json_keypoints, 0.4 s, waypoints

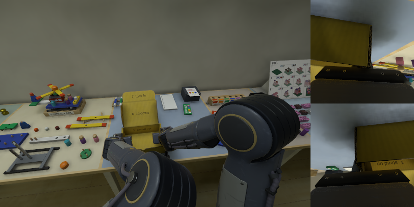R 499 -96 35, 66 1 -75, -2 100 0, 10. L 497 113 28, 68 0 -73, -6 100 -5, 11. Base. Camera 55 -11 613, 78 -9 -61, -11 -99 0
{"right": {"points": [419.5, -97.8, 125.0, 499.0, -111.2, 34.8, 498.3, -81.0, 34.8]}, "left": {"points": [414.8, 112.7, 115.8, 495.6, 128.2, 27.1, 497.4, 97.8, 28.8]}, "base": [0.0, 0.0, 0.000]}

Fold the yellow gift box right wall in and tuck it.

{"right": {"points": [420.9, -97.2, 114.7, 500.7, -111.1, 25.0, 500.3, -81.8, 24.9]}, "left": {"points": [406.4, 110.3, 97.2, 489.3, 123.6, 10.2, 489.2, 94.2, 10.5]}, "base": [0.1, 0.0, 0.000]}
